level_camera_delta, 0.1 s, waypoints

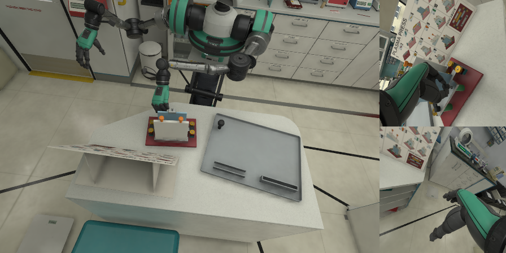R -406 647 794, 0 100 1, -45 1 -89, 96, tips 15 -12 123, 21 106 124, 4 106 125, -13 107 122, -28 104 102. L -69 766 587, 28 95 -14, 35 3 93, 4, tips 15 -32 124, 16 -58 125, 7 -45 62, -10 -43 56, -22 -42 51. Base. Camera 868, 7 83 55, 100 -8 0

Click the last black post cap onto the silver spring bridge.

R500500500501499500500t500500500 L500504500500500500496t501492498i501507498m500500500r500500500l500500500 B500500500
